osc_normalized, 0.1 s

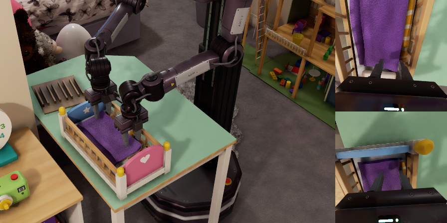R 462 -22 838, 0 0 -100, -100 -2 0, 40. L 456 159 838, 0 0 -100, -100 -2 0, 40. Base. Camera 1088 1102 1964, -48 -58 -66, -79 62 4

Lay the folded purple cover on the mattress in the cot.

[-0.020, 0.000, 0.027, 0.000, 0.000, 0.000, 0.26, -0.020, 0.003, 0.028, 0.000, 0.000, 0.000, 0.26, 0.000, 0.000, 0.000]
